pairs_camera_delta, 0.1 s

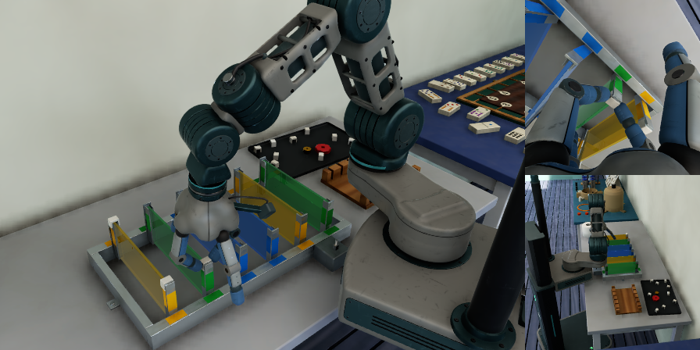R -101 149 843, -9 79 61, -78 32 -54, 16, tips 0 -18 155, 98 0 156, 0 17 155, -99 0 155. Base. Camera 692, 2 -84 -54

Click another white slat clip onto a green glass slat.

position x=+1 y=-17 z=-10 rotation rx=+0.1 ry=+0.1 rz=+0.0 grip=+5 thumb thumb_x=+0 thumb_y=-3 thumb_z=+0 index index_x=+0 index_y=+0 index_z=+0 middle middle_x=+0 middle_y=+2 middle_z=+0 ring ring_x=+0 ring_y=+0 ring_z=+0 | base forward=+0 left=+0 turn_left=+0.0
